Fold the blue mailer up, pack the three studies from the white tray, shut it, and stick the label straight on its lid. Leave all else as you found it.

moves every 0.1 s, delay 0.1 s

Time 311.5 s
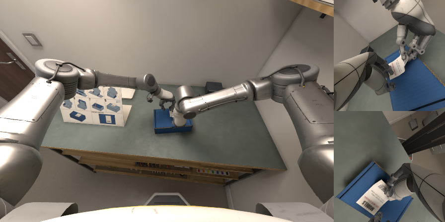C551 R516652363476576560510564424000t518545634i525557635m507557635r489547560e599563332 L504651381498600499402498480023t515469634i526429635m507430635r489457571e415563334 E500550

Rt497513495 L522513499
Rt497513495 L509515499
Rt497513495 L502512499
Rt497513495 L499507499
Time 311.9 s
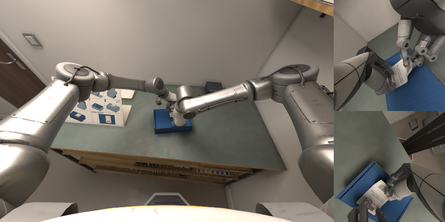C551 R515652363476576560510564424000t518545634i525557635m507557635r489547560e599563332 L512657381497600499402497479023t515469634i526430635m507430635r489457571e425567336 E500550

Rt497513495 L498505498
Rt497513495 Li500499501m500498501
Rt497513495 Lm500497502
Rt497513495 Li499498502
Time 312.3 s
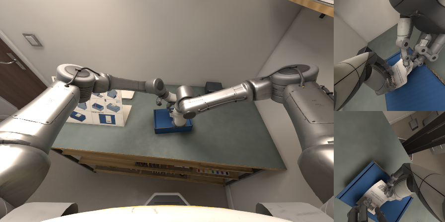C551 R515652363476576561510564424000t518545634i525557635m507557635r489547560e599564333 L512657382498600500402498479022t515469634i526431635m507431634r489457571e425568336 E500550

Rt498507497i499496498m499497498
Rt500501500i500501500m500499500 Lm500496502
Rt500499500m500501500 Li500497501
Ri500501500 Li500496501
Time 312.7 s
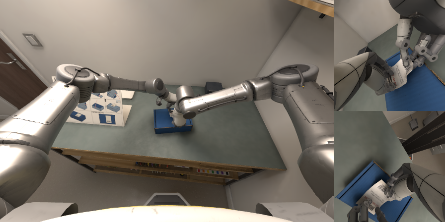C551 R516652363476576561510564424000t518544634i525558635m507558636r489547560e599564333 L512657382498600500402498479022t515469634i525431636m507431635r489457571e425568336 E500550

Rt500499500i500501500m500501499 Lm501496502
Rt500499500i500502500
Rt499495500i500506500m500505500 Li501495501
Rt499491500i500510500m500509500r500498505 Li501495500m500495501
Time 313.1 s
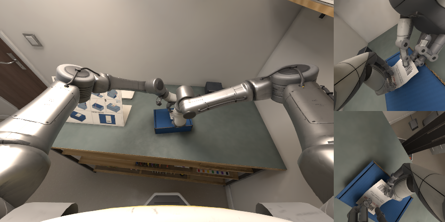C551 R516652363476576561510564424000t517543634i525559635m507560635r489547560e599564333 L512657382498600500402498479022t515469634i525431636m507430635r489457571e425568336 E500550

Ri500511500m500509500 Lm500495502
Ri500509500m500505500r500499506
Ri501506500m499500500r500499506 L498505499500500501500
Rm500498500r500499505 Li500495501
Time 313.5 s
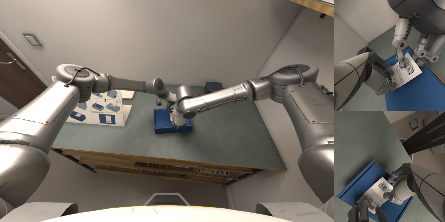C551 R515652363476576561510564424018t516535634i525569635m507570635r489545566e599564332 L512657382498600500402498479023t515469634i526430635m507430634r489457571e425568336 E500550

Ri501502500m500497500r500499504 Lm500495503
Ri500497500r500499502 Lt500498500i500498501m500499501
Ri500495500 Lt500493499i500502500m500502500r500500498
R500500500 Lt501491498i500504499m500503499r500500497
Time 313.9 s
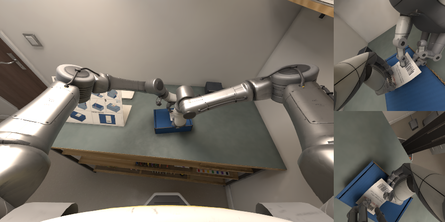C551 R516652363476576561510564424018t516534634i526570635m507567635r489544571e599564333 L512657382498600500402498479022t516468634i525429635m507430635r489457571e425568336 E500550

Lt500502501i500500501m500499501r500500501
Lt499506501m500497501r500500502
Li500498501m500496502
R498499499 L497505498
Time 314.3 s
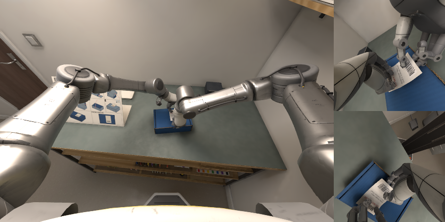C551 R515652363476576560510564424016t516534634i526567635m507567635r489543571e599564333 L512657382499600500402499479021t516467634i525431635m507431635r489457571e424569336 E500550

Lm500497502
Li501498501
hold
hold
R500497491 Lm499497502
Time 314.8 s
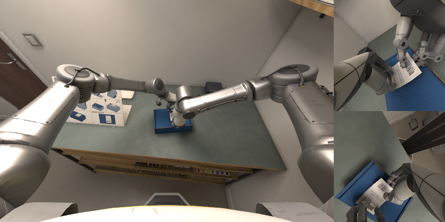C551 R515652363476576560510564424016t516534634i526567635m507567635r489543571e599564333 L512657382499600500402499479023t515469634i526430635m507430635r489457571e425568336 E500550

R502496481501500500500 Lm499496502
R503498475503502499500
R504502474506503497500
R504507474509505496500 Lm500496502
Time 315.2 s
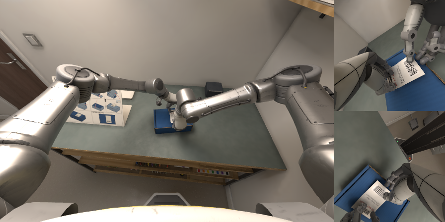C551 R516651357477575562510566425016t516534634i526567635m507567635r489543571e601564332 L512657382499600500402499479023t515469634i526430635m506430635r489457571e425568336 E500550

R503510475511507496500 L498504497i500497501
R503515478511507496500 L498498493
R503520482510506496500 L498493487499499501500
R501526490506504498500 L500494478i500500499m501498501
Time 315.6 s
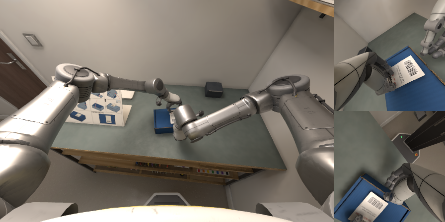C551 R518655347487566574508575435016t516534634i526567635m507567635r489543571e600574330 L512657381498600500402498479025t515469634i526428636m506428636r489457571e424567336 E500550

R500530498503501499500 L501498472i500502499m501502499
R499526505 L502506479
R499518509 L501510492m500503499
R499509507 L499509498
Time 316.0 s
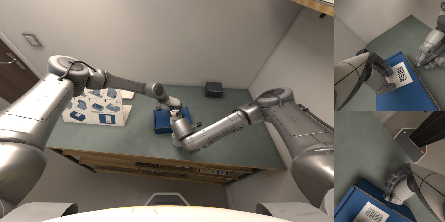C551 R519667346491561579507579439016t516534634i526567635m507567635r489543571e597584328 L512656372498600500402498478025t515469634i526429635m507428636r489457571e422562336 E500550

L498504498
R500500500 L498498493
L499493486
L501493478
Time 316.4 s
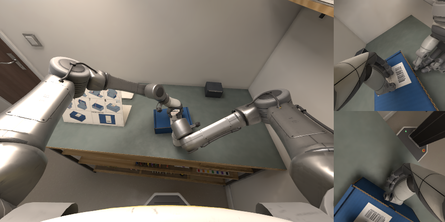C551 R519669348491561578507579439015t516535634i526567635m507567635r489543571e597585328 L513657371498600499402498478024t515469634i526430635m507430635r489457571e422562336 E500550

L503498472
L502506480
L501510492
L500508498
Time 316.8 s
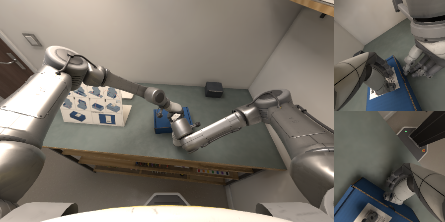C551 R519669348491561578507579439016t516535634i526567635m507567635r489543571e597585328 L514657362498600500402498478024t515469634i526430635m507430636r489457571e424556337 E500550

L499504499
L499497500m500498501
L500490504m500497501e499500500
L503488521e499512499
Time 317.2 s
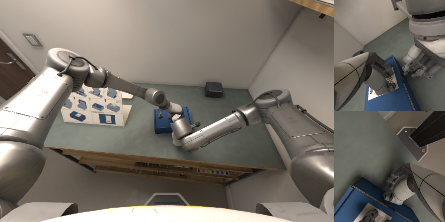C551 R519669348491561578507579439016t516535634i526567635m507567635r489543571e597585328 L514657362498600499402498478023t515469634i526430635m507430635r489457571e424557337 E500550

L504491539m500499500
L504498544m500501500
L504503539
L502508525
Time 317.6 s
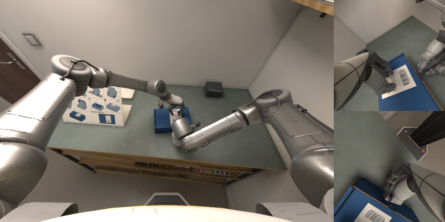C551 R519669348491561578507579439016t516535634i526567635m507567635r489543571e597584328 L515654376498600498402497478024t515469634i526430635m507429635r489457571e425563337 E500550

L500511509
L500507494
L500505483
L501505476m500498501
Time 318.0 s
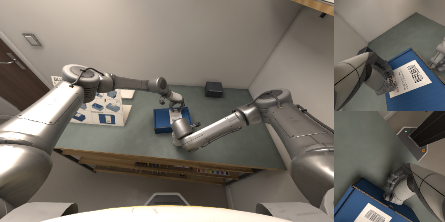C551 R519669348491561578507579439016t516535634i526567635m507567635r489543571e597584328 L516657382498600499402498478023t515469634i525430635m507431635r489457571e428569336 E500550

L502505473m500497501
L502505470
R500499499 L502505469i501498501
L502505470i501497501m501497502
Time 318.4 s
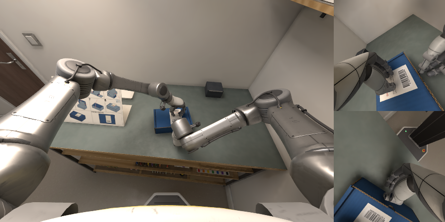C551 R519669348491561578507579439016t516535634i526567635m507567635r489543571e597585328 L517657373498600500403498478022t515469634i525431635m506431634r489457571e426563337 E500550

L502505472m501497502
L501505478
L500505485i501497501
L500504491i501497501m500496502
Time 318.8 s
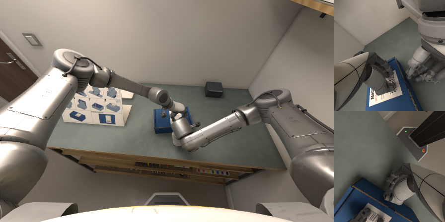C551 R519669348491561578507579439016t516535634i526567635m507567635r489543571e597585328 L518657363498600500403499478023t515469634i525430635m507430635r489457571e427557338 E500550

hold
Li501497501
Li501496501m501496502
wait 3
R501499499
hold
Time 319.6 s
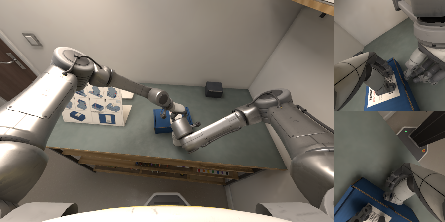C551 R519669348491561578507579439016t516535634i526567635m507567635r489543571e597584328 L518657362498600500402498478024t515469634i526430635m507430635r489457571e428556338 E500550

Lm500496503
hold
Lm500495503
R501498493t499496500i500504500m500504500 L498497496t499504500i500493501m501491502
R502496481t499492500i500507500m500508500 L496484495t499507500i500489501m501486502
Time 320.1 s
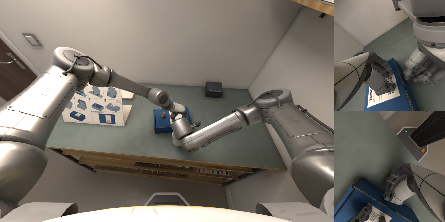C551 R519669348491561578507579439016t516534634i526567635m507567635r489543571e597584328 L518657362498600500402498478025t515469634i526428636m506430636r489457571e428556338 E500550

R503487472t498490500i500510500m500510500 L485476495t498510500i499490499m501483500
R503474468t498489500i500511500m500511500 L466476494t498511500i500492499m500491499
R502470471t498489500i500511500m500511500 L451480492t498511500i500493499m499494498
R500473477t498489500i500511501m500511500 L445483492t498511500i500491500m499495499
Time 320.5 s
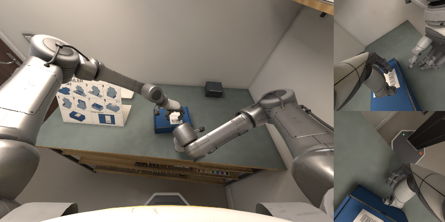C551 R520661336490562578507579439040t514523634i526579635m507579635r489543571e599584327 L508648360498600500402498478051t513481634i526416635m507413636r489457571e420548336 E500550

R499482485t498489500i500511501m500511500 L445486493t498509500i500492500m500494499
Rt498490500i500510500m500510500 L446487494i500494500m500495500e446502475
L452487494e453502475
R501499499 L461489494e463501478
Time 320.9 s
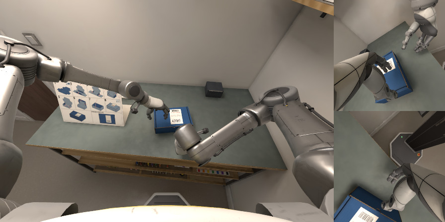C551 R521655331491561578507579439066t512510634i526592636m507592636r489543571e600581327 L486642357498600500402498478068t512491634i526407635m507407635r489457571e398544327 E500550

L474493495e477502485
L489497497e489504493
hold
R501500500
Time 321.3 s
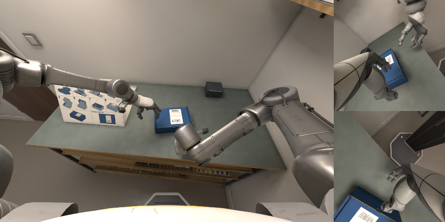C551 R521655331491561578507579439070t512508634i526594635m507594636r489543571e600582328 L477640356498600499402498478069t512491634i526406635m507406635r489457571e388544321 E500550

L501500499
hold
hold
R500499498
hold
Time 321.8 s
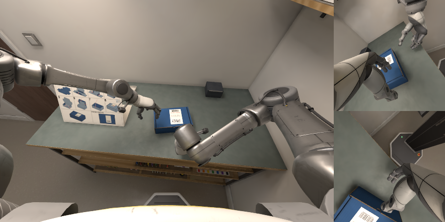C551 R521655331491561578507579439070t512508634i526594635m507594636r489543571e600582327 L477640356498600499402498478069t512491634i526406635m507406635r489457571e388545320 E500550

hold
hold
hold
hold
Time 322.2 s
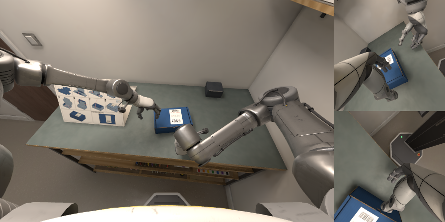C551 R521655331491562578507579439070t512508634i526594635m507594636r489543571e600582327 L477640356498600499402498478069t512491634i526406635m507406635r489457571e387545320 E500550

hold
hold
hold
hold
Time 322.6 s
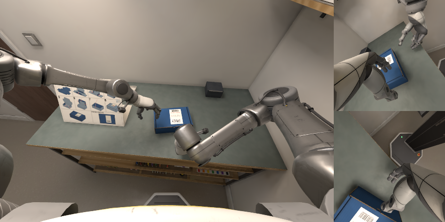C551 R521655331491561578507579439070t512508634i526594635m507594636r489543571e600582328 L477640356498600499402498478069t512491634i526406635m507406635r489457571e387545320 E500550

done
